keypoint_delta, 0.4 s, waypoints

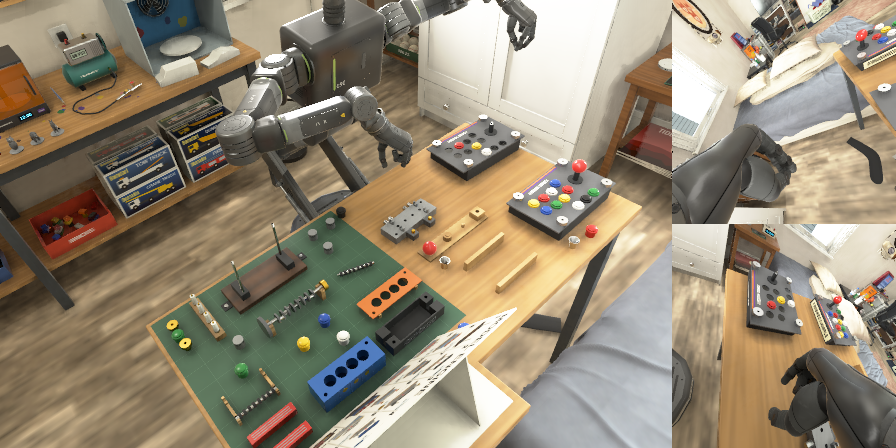R 76 841 1068, -12 99 0, 99 12 4, 21, tips 15 22 125, 15 73 125, 6 43 74, -10 41 66, -21 39 60. L 497 742 1482, 0 100 -1, -84 0 54, 0, tips 12 -44 121, 24 -47 125, 7 -54 126, -10 -42 61, -22 -40 55. Base. Camera 1735, -7 70 71, 99 10 0

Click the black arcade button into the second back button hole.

R355513416524505503515498496t500500500i500500500m500500500r500500500l500500500 L499500500497499503504499498t500500501i500500500m500503498l501500499 B500500500
